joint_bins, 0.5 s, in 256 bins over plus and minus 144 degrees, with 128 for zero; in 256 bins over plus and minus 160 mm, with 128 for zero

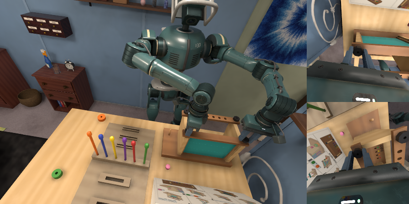R joints 107 16 -109 73 -70 81 165, 538 -64 222, 0 1 -100, -93 38 0, 27. L joints 95 24 -89 59 92 -94 -167, 595 179 222, 0 0 -100, -38 -93 0, 28. Torso joints 507. Base. Camera 869 -304 719, -71 15 -69, 12 99 9

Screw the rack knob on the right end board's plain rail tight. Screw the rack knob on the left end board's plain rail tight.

128 128 129 128 128 128 123 95 128 128 128 128 128 128 133 96 128 128 128 128
